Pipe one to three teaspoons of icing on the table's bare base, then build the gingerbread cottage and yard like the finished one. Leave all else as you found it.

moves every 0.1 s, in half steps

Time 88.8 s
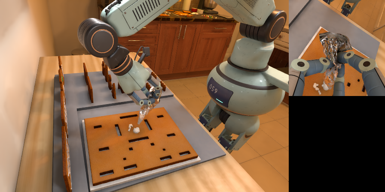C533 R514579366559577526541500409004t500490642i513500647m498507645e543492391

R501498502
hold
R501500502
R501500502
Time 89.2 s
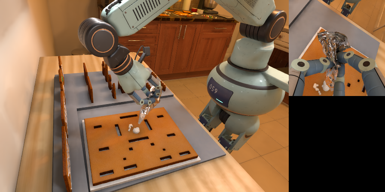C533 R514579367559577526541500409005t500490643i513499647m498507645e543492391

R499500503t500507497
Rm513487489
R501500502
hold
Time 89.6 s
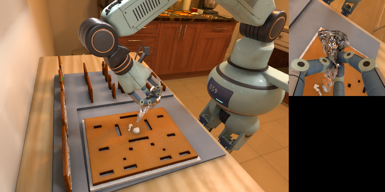C533 R514579367559577526541500409005t500489643i513500647m498506645e543491391

R501498502t500508496m514487488
hold
R501500502
R501500502
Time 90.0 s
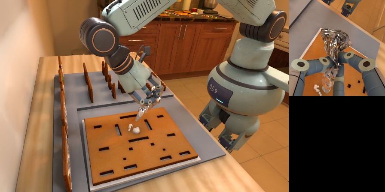C533 R514579367559577526541500409005t500489643i513500647m497506645e543491392

hold
hold
hold
Ri476493486
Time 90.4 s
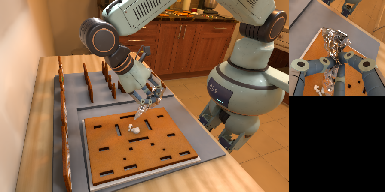C533 R514579367559577526541500409005t500490643i513500647m498508645e543491392

hold
Rt500509496i475493484m514485487
R502500503i474492484m515485487
R502500506
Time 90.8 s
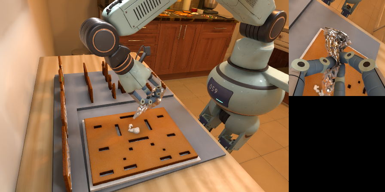C533 R514579368559577526541500409005t500490643i513501648m499508645e543490392

R502498506
R501498504
R502498503
R502500503
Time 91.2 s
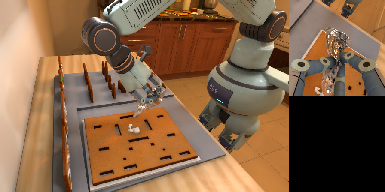C533 R515579369559577526541500409005t500490643i513501648m498508645e544489392

hold
R501500502
R501498502
hold
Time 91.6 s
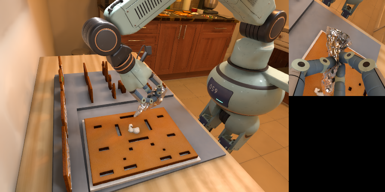C533 R515579369559577526541500409005t500490643i513501648m498508645e544489392

Rm515484487
hold
hold
R501500502t500510495
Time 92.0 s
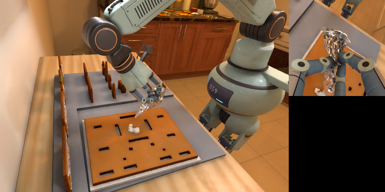C533 R515579369559577526541500409006t500489643i513499647m499509645e544489392

Ri474493484
hold
hold
hold
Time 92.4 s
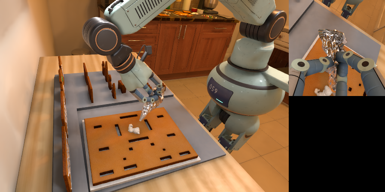C533 R515579369559577526541500409008t500488644i513498647m503511643e544489393

Rt500512494
R499500503
hold
Rm507481492
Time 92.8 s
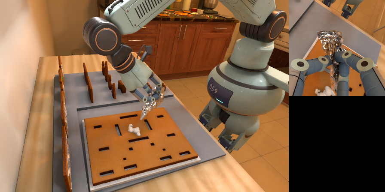C533 R515579370559577526541500409012t500485646i512496647m506512641e544489393

hold
Ri477497486
R501498502t500516492i476499487m505482493
Ri476499488m504483494
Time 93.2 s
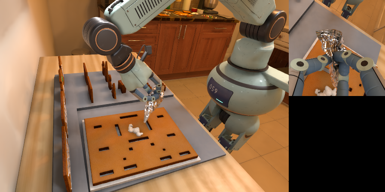C533 R515579370559577526541500409013t500483647i513495646m507510642e544488393

Rt500515493i477499489m503483494
Ri478500489m503484494
Rt500514493i478500490
Ri479500490m503485494
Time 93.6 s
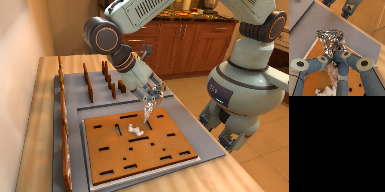C533 R515579370559577526541500409012t500483647i513495646m506510642e544488393

Rt500513494i480500491m502485495
Ri480501491
Rm503486495
Rt500512494i481500492
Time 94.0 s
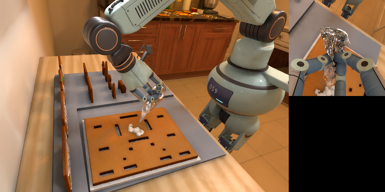C533 R515579370559577526541500409009t500483647i512496646m502507644e544488393

Ri482500492
R493500507t500509496i485496492m507490494
R486500515m507490494
R482500517i487496493
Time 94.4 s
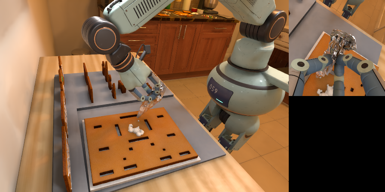C533 R514579371559577526541500409004t500485646i508501646m499506645e543489394

R481498515
R483498514t500509496m508491494
R485500513t500508496i487497493
R492500510i488497494m507492495
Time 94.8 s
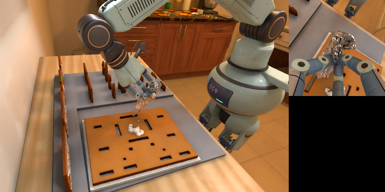C533 R510579375558577526541500409003t500485646i508501646m498505646e541491395

Rt500507497
Ri489498495m507493495
R500500500i490498495
Rt500507497m507494495
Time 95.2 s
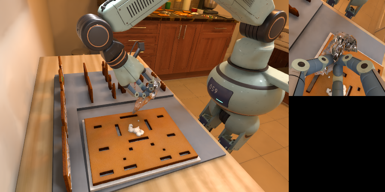C533 R510579375558577526541500409003t500485647i507500646m497504646e541491396

hold
Rt500506497i491499496m506494496
Ri492499496
hold
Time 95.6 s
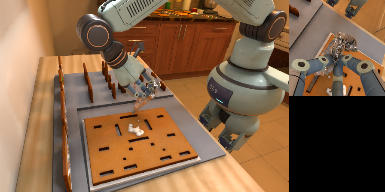C533 R510579375559577526541500409003t500485646i507501646m496504646e541491396

Rt500505498
hold
Rm506495496
hold
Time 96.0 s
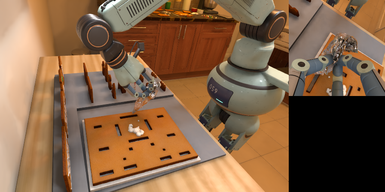C533 R510579375559577526541500409003t500485647i507501646m496504646e541491396

hold
Rm506495496
hold
hold
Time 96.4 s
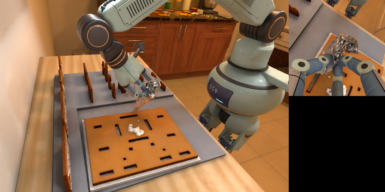C533 R510579375559577526541500409002t500485647i507501646m496504646e541491396

hold
hold
hold
hold
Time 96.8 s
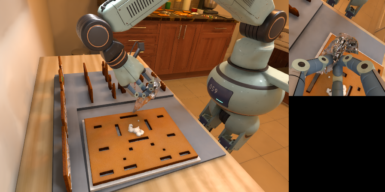C533 R510579375559577526541500409002t500485647i507501646m496504646e541491396

hold
hold
hold
hold
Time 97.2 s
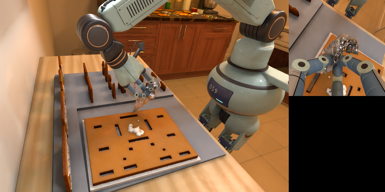C533 R510579375559577526541500409002t500485647i507501646m495504647e541491396

R502484513
R504468531497498502500t500506497i492498496m508494495
R508466562493496504500
R511470591491494508500
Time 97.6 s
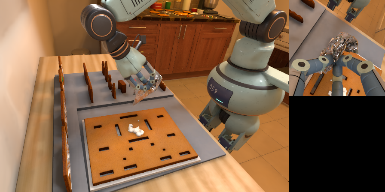C533 R511574382557578525542498409002t500486646i507501646m495504647e543482400

R513474609490494509500
R516474617490492509500
R515476618490492509500
R514476616490492509500
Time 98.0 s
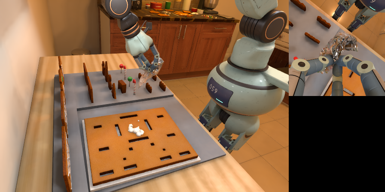C533 R513569407550584520547494412002t500486646i507502646m495504647e550465415

R509480620491492508500
R501484620492492510500
R489492619491492511500
R479498618492492513500
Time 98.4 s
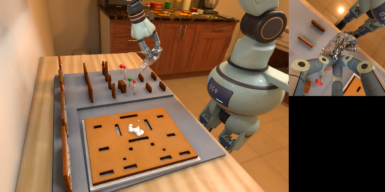C533 R513566433542589516552490415002t500486646i507502646m495504647e556457429

R466508614493492512500
R457514611495492513500
R447520604495492513500
R439524599495494513500
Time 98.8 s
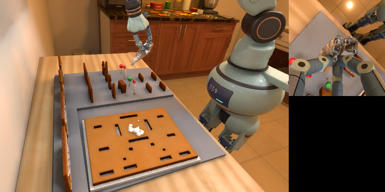C533 R504569457533594512558490419002t500486646i507502646m495504647e554459440

R435528600496494512500
R436528599497494514500
R438528597496494515500
R438530597496494515500
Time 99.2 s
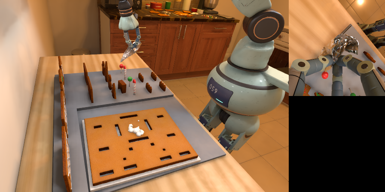C533 R490575479523597509562493422002t500486646i507502646m495504647e546468452

R439530592496494515500
R443532587494494516500
R453538570492496520500
R469544550491496523500
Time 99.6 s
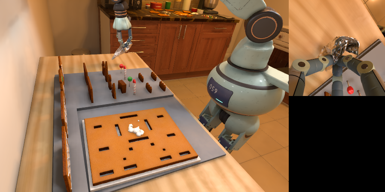C533 R478583498512599504566496425002t500486646i506502646m496504646e542480464

R490546528493498522500
R508548512494500516500
R517548508
R522548507
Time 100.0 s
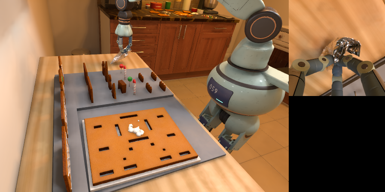C533 R479593502500600500566500425002t500486646i506502646m495503647e542482469

R519550507
R513550505
R511548505
R507542503
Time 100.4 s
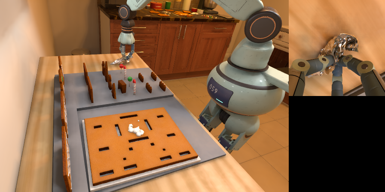C533 R482604504500600500566500425002t500486646i506502646m496504646e541486471

R503526501
hold
R499508498
hold
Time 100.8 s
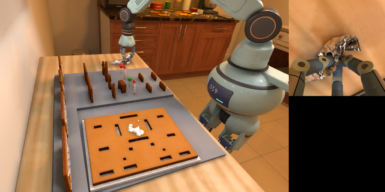C533 R483606504500600500566500425001t500487646i507502646m496504646e541487471

hold
hold
R498500501500500500500
hold
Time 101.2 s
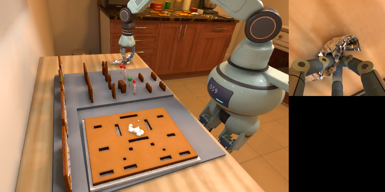C533 R483606504500600501566501425001t500487645i507503646m496504646e541487471

hold
hold
R499506498
Rt500500499i497499498m502498498
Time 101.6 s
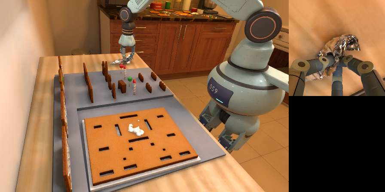C533 R483606504500600501566501425001t500487645i506503646m495504647e541487471

Rt500487501i512508501m487507501
Rt500475502i526515501m475514501
Rt500474502i525514501m470516501
Rt500476501i524513500m475513500
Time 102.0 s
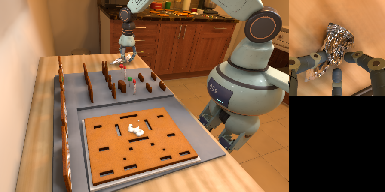C533 R483606504500600501566501425042t500468646i524514647m477514648e541487471

Rt500483499i512507499m487507499
Rt500489499i506503499
Rt500498500i501501500m500501500
Rt500505501
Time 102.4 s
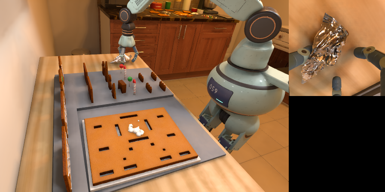C533 R482606504500600500566500425072t500451646i536520646m464521647e541487471

Rt500507501
Rt500506500
hold
hold
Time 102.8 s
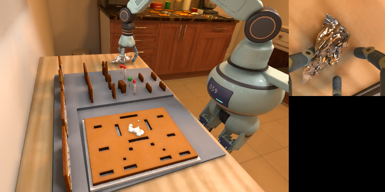C533 R482606504500600500566500425067t500458647i536521647m465521647e541487471

Rt500502500
R500502500
R500504500
hold
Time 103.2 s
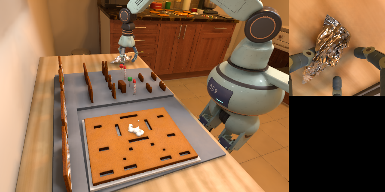C533 R482607504500600500566501425066t500459647i536521647m465521647e541487471

hold
R502498499
R502494499
R500490500
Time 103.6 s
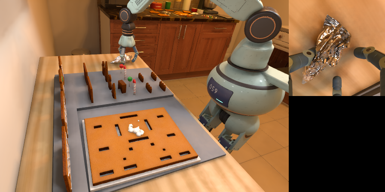C533 R483606504500600501566501425066t500459647i536521647m465521647e541487471

R500486500
R500480500
R500472500t500499500
R500464500
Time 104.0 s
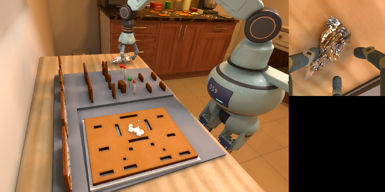C533 R482603504500600501566501425066t500460647i536521647m465521647e542484471

R500462500
R500472500
hold
hold
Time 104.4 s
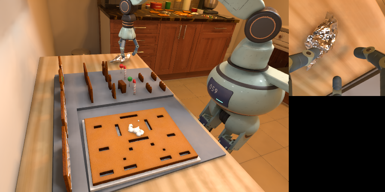C533 R482596504500600501566501425066t500459647i536521647m465521647e544481470

hold
hold
hold
hold
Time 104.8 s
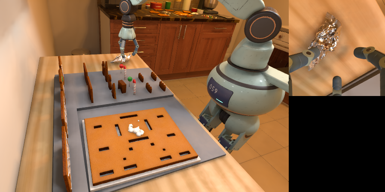C533 R482596504500600500566500425066t500459647i536521647m465521647e544481470

hold
R506486491500506500500t500506500i495497500m506496500
R514474478500516500500t500512500i490494500m510493500
R529478454498534501500t500512500i490494500
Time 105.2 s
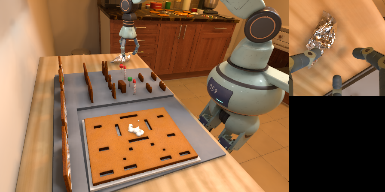C533 R484593502500600501562501422057t500464647i532519647m469518647e545477468

R545488431497550499500t500503499i495497499m505497498
R554494415499562498500t500503500i496498500m503499500
R560496406500568500500t500503500i496498499m505498499
R562496405500570500500t500503500i499499500m501500500
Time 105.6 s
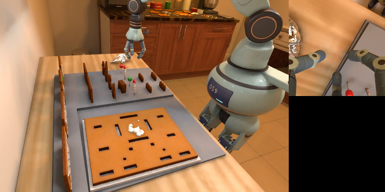C533 R495591484499600500522501402043t500470646i525515646m475515647e551466459

R560496406497570499500t500503499i496497499m504497499
R559498405497570499500t500499500i501500500m499500500
R559498405497570499500t500499500
R560496404497570499500t500499501
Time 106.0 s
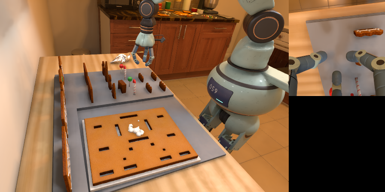C533 R509591463499600500469500405039t500472646i524514646m477513646e557456448

R562496405499572498500
R562498405499572498500
R560498406497570499500
R553502414497564499500
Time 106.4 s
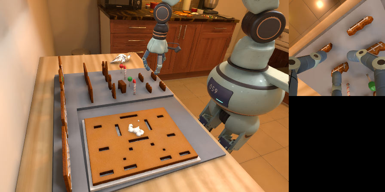C533 R523590443499600501425500434041t500472647i525514646m476514646e564450437

R548508424496556498500
R535516445496540498500
R519520468497526499500
R509514484
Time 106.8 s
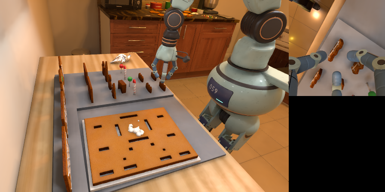C533 R531593430500600499408500461041t500472647i525514646m476514646e565450430

hold
R500500500500500500500
hold
hold
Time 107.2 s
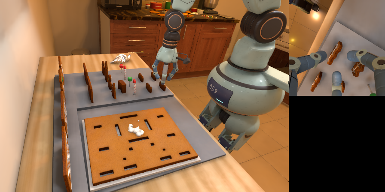C533 R531593430500600499407500462041t500472647i525514646m476514646e564450430

R499520503t500507500i496498501m504498501
R499538506t500513500i490495501m510495501
R498538504t500513500i490495500m510494500
R498528501t500506500i489494500m511494500
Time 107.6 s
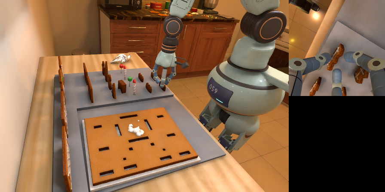C533 R531599430500600499407500462024t500482647i518511647m482510647e559454430

R500516500t500505499i494497499m506497499
Rt500503500i495497500m504498500
Rt500505499i496498498m504498498
Rt500507497i492495495m508495495
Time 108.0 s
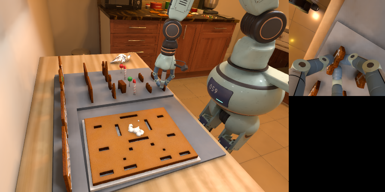C533 R531601430500600499407500462012t500486647i512508647m488508647e557455430

Rt500510495i490493493m511493493
Rt500508496i493495496m508494495
Rt500509496i495495497m506494497
R500500500t500510495i495494497m505493497
